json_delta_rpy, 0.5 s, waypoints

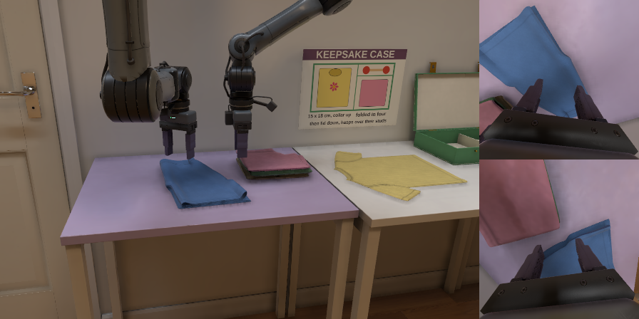R 360 -23 104, 0 0 -100, -100 9 0, 62. L 370 155 102, 0 0 -100, 58 82 0, 62. Base. Camera -693 200 455, 92 -19 -33, -20 -98 1

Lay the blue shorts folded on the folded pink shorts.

{"right": {"position": {"x": -9.5, "y": 38.8, "z": -26.2}, "rotation": {"roll": -0.1, "pitch": 0.1, "yaw": 4.7}}, "left": {"position": {"x": -19.5, "y": 9.3, "z": -24.8}, "rotation": {"roll": 0.1, "pitch": 0.0, "yaw": -33.3}}, "base": {"forward": 0.0, "left": 0.2, "turn_left": 0.0}}
